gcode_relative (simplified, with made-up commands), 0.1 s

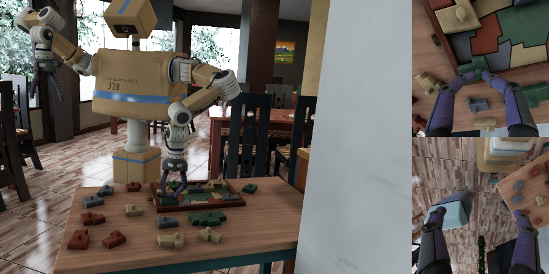R 359 -197 1089, 0 0 -100, 0 100 0, 126, tips 0 -74 146, 0 74 147. L 345 352 771, 3 -3 -100, -38 92 -4, 8, tips 0 9 145, 0 -15 146. Base. Camera 1349 796 1261, -92 -30 -23, -32 95 5

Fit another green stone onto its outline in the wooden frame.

T2 G91 G1 X0.7 Y-0.8 Z-1.8 A0.0 B0.0 C0.0 S0.0
